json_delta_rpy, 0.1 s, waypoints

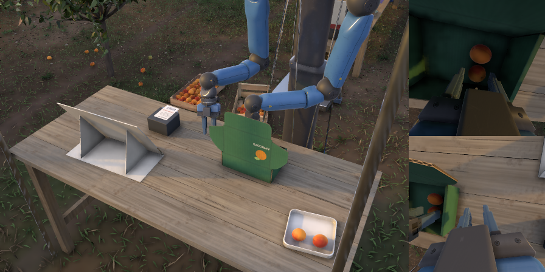R 403 -249 115, 34 20 -92, 33 -94 -9, 29. L 358 -75 56, 10 0 -99, 0 -100 0, 56. Base. Camera 1532 458 1120, -66 -43 -61, -52 85 -3

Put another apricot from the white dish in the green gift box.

{"right": {"position": {"x": -0.5, "y": 0.1, "z": 0.3}, "rotation": {"roll": -0.3, "pitch": 0.0, "yaw": -0.5}}, "left": {"position": {"x": 5.6, "y": 19.6, "z": 35.3}, "rotation": {"roll": 0.1, "pitch": -0.4, "yaw": -0.2}}, "base": {"forward": -0.2, "left": -0.3, "turn_left": 0.0}}
